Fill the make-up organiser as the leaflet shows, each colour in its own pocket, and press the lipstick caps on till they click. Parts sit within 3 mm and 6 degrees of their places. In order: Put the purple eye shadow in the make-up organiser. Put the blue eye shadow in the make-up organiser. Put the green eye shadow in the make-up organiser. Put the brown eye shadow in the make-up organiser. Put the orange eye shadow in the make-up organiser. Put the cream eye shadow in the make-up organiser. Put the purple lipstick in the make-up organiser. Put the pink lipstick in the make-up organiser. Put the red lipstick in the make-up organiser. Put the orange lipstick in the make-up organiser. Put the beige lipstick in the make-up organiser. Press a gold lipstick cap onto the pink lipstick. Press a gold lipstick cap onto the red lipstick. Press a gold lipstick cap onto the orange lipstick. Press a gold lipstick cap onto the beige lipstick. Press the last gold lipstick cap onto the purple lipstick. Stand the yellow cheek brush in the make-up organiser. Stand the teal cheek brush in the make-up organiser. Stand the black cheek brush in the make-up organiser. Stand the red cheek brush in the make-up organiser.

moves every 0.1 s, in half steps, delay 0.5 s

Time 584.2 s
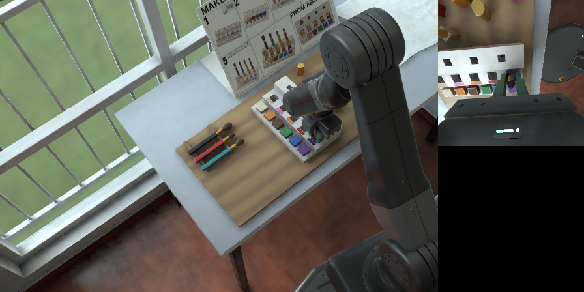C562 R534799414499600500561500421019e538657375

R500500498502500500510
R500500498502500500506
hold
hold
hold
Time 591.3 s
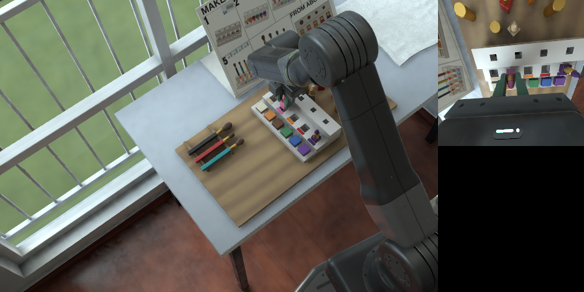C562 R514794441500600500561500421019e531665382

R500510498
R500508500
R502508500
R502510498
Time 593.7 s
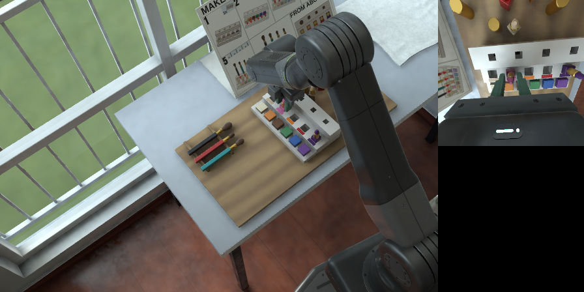C562 R514794440501600501560500420025e532664381

R566518546500538500500
R542528530500526500500
R518526513
R506520503
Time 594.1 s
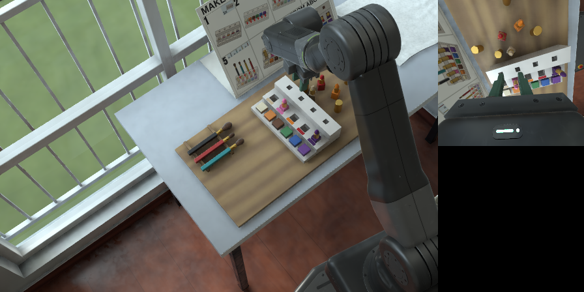C562 R530782452500600500532500405030e543662385

R500512498
hold
hold
R498500498500502500500
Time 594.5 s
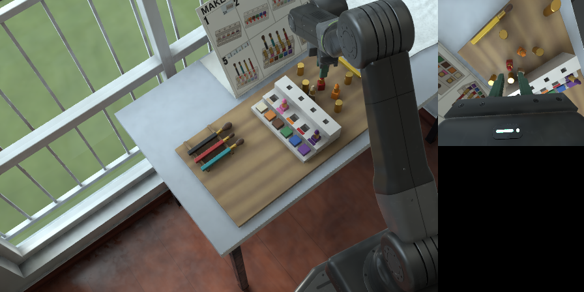C562 R542787461500600500507500400030e547667392

hold
hold
R499522496502498500500
R497544495502496500500
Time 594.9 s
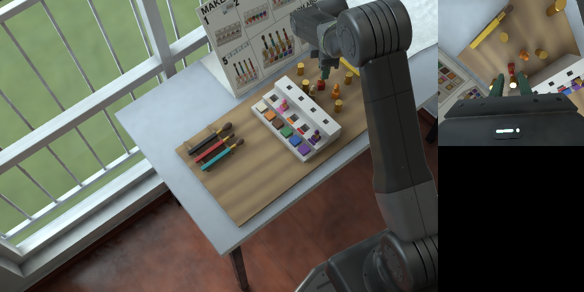C562 R542789461500600500507500400030e547668393

R497550495500496500500
R498542498
R500532498
R500522500
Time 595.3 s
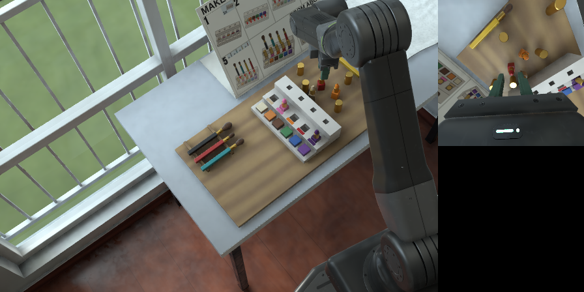C562 R542790461500600500506500400030e547669393

R500512498
R500506498
hold
hold
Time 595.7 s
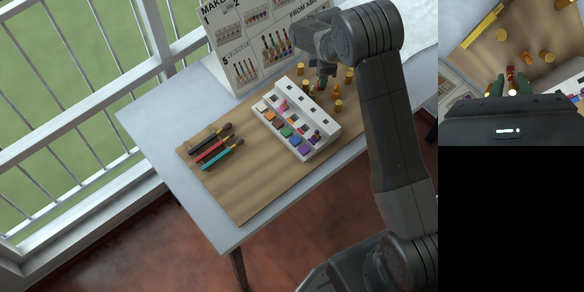C562 R542800461500600500508500400030e545674397

R500498500500500500470
hold
hold
hold
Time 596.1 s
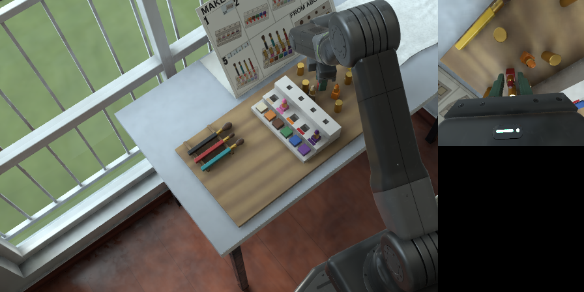C562 R542803461500600500508500400030e545675398

hold
hold
hold
hold
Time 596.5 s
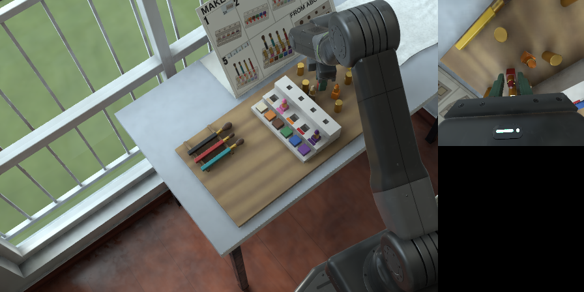C562 R542803461500600500508500400019e545675398

R500480498
R500460498
R500432498
R499418494500498500500
R492422473500488500500
R481442445500478500500
R471468419500468500500
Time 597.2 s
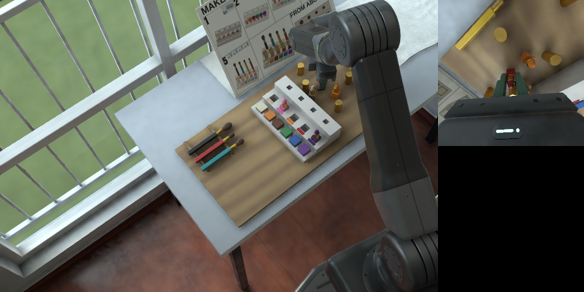C562 R542800461500600500508500400019e545673396

R465488404500460500500
R462502398500456500500
R462508400498456500500
R467518406498460500500
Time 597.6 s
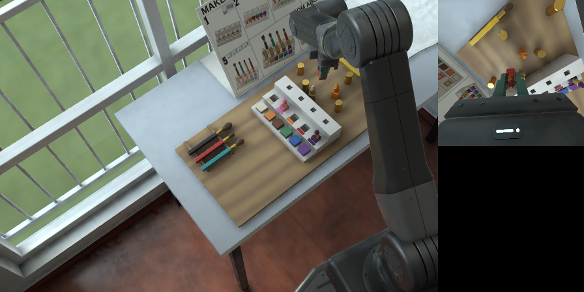C562 R540785457500600500514500401019e547662387

R471526419500466500500
R481534449500478500500
R493538477
R499534494
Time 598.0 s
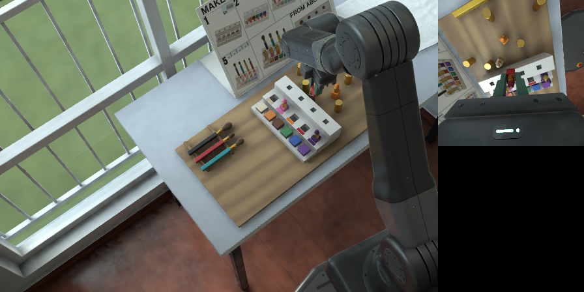C562 R533783437500600501543501410019e543654375

R500522498
R500512498
hold
hold
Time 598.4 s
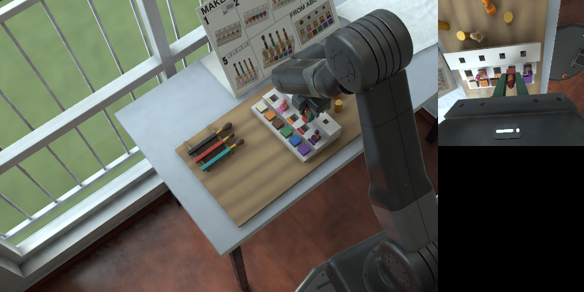C562 R527789423500600500561500420019e538655373

R502500500
hold
hold
R500498498
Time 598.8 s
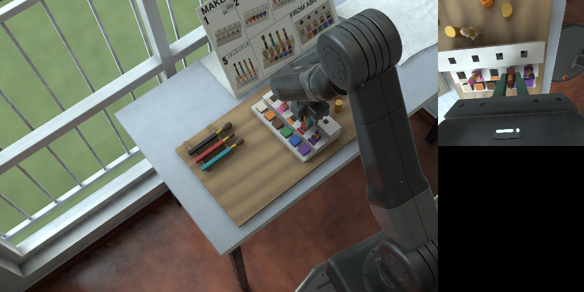C562 R527794423500600500561500420019e537657375

R499502496500498500500
R499504496
R498506498
R500508498
R500508498
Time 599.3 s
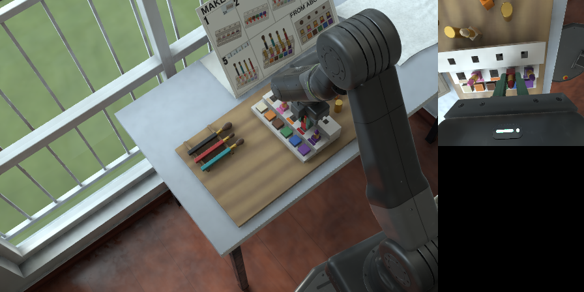C562 R527794423500600500560500420019e537657375

R502508498
R502508500
R500508500
R500508500
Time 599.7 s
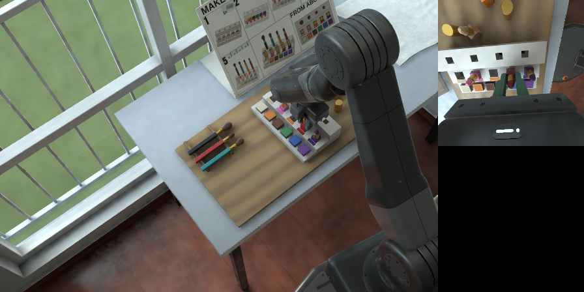C562 R527796423500600500561500421019e536658376

R500508498
R502508498
R500506498
R500504498
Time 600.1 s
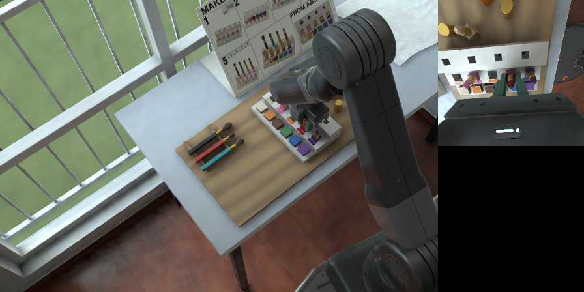C562 R527798423500600500561500421019e535659377

hold
hold
R502498498500500502510
R502498498500500502506
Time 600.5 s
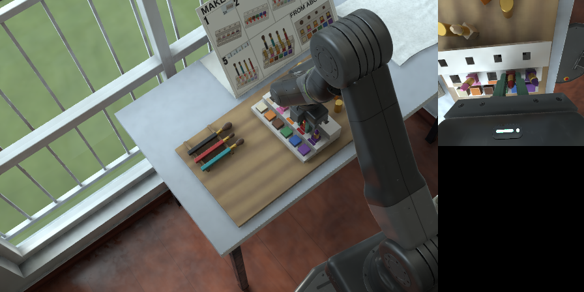C562 R527800423500600500561500421019e535660378

hold
hold
R500500500
hold
hold
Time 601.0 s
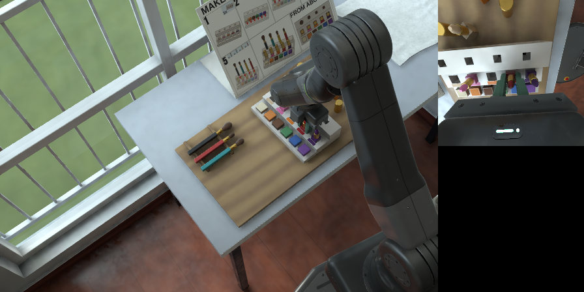C562 R527800423499600500561500421019e535660378

R500498498
hold
hold
hold
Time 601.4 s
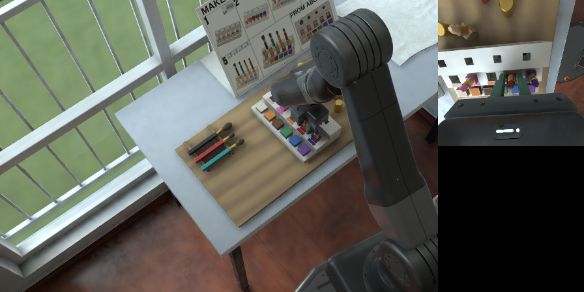C562 R527800423499600500561500421025e535660378

R500482498
R502464500
R511446508500496500500
R521438521500490498505
R538448544500482498500
R555468566500474500500
R566484578500470500500
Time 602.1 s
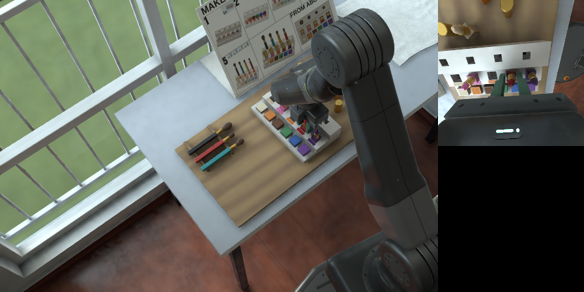C562 R527796423499600500561500421025e536658376

R566492578500468500500
R561498571502470498500
R556500562502474498500
R544506549500480498500
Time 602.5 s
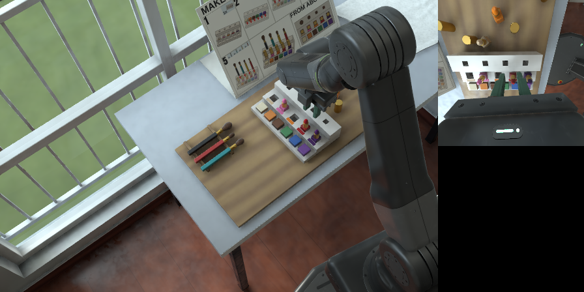C562 R535786432500600500571500429028e543654375

R531510535500486500500
R516514518502492500500
R505514505
R498512498
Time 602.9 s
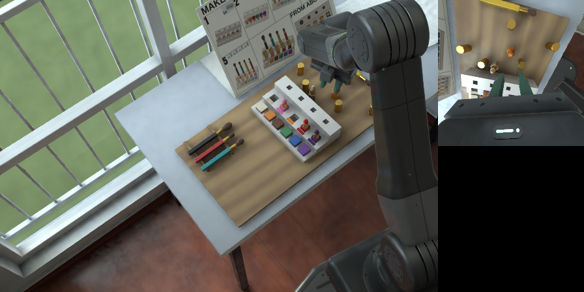C562 R548785448500600500584500446030e550659384

R498506498
hold
hold
R499502496498500500500
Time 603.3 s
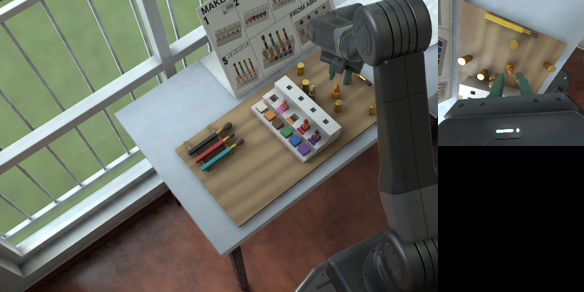C562 R552788453500600501588501452030e552662388

R495508493
R497524495
R499540496
R500546498
R500542498
